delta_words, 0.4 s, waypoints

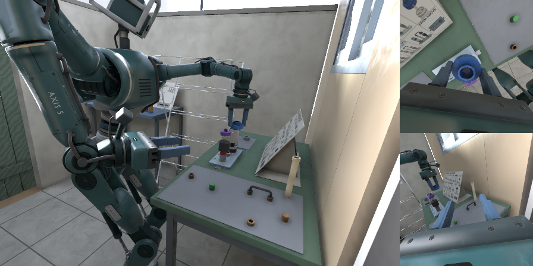R -39 191 469, 87 4 49, 49 0 -87, 56. L 183 237 884, 0 100 -1, -95 -1 -31, 59. Base. Camera 458, 2 31 95, 100 -7 0

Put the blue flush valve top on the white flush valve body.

R right 0 L right 0 tipaway 0 close 10 B500500621
